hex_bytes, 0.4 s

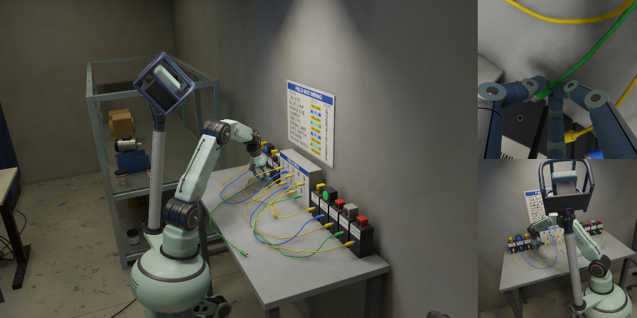R 72 891 1959, 23 97 9, -55 5 84, 5, tips 0 -22 145, 3 0 145, -6 1 147. Base. Camera 937, -3 37 93, 100 7 0

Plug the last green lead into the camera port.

7448037908067C17A1D85800800800800800800800800800800800800
